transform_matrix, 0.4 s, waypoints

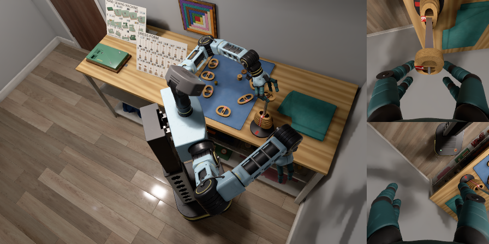R 333 -342 491, 0 0 -100, 0 100 0, 112, tips 19 -66 131, 19 66 131, -19 66 131, -19 -66 131. L 484 50 361, 32 -50 -81, 84 54 0, 48, tips 19 34 131, 19 -30 131, -19 -39 131, -19 40 131. Base. Camera 40 -663 1504, -1 53 -85, 96 -25 -16
right matrix: -1.000 -0.001 -0.002 0.333 -0.001 1.000 0.002 -0.342 0.002 0.002 -1.000 0.491; gripper: 0.112; thumb: 0.019 -0.066 0.131; index: 0.019 0.066 0.131; middle: -0.019 0.066 0.131; ring: -0.019 -0.066 0.131
left matrix: -0.435 0.843 0.317 0.484 0.678 0.539 -0.500 0.050 -0.592 -0.003 -0.806 0.361; gripper: 0.048; thumb: 0.019 0.034 0.131; index: 0.019 -0.030 0.131; middle: -0.019 -0.039 0.131; ring: -0.019 0.040 0.131
base: 0.000 0.000 0.000

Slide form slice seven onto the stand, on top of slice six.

right matrix: -1.000 -0.001 -0.002 0.332 -0.001 1.000 0.002 -0.342 0.002 0.002 -1.000 0.491
left matrix: -0.435 0.843 0.317 0.483 0.679 0.538 -0.500 0.050 -0.592 -0.002 -0.806 0.250; gripper: 0.033; thumb: 0.019 0.024 0.129; index: 0.019 -0.015 0.128; middle: -0.019 -0.040 0.131
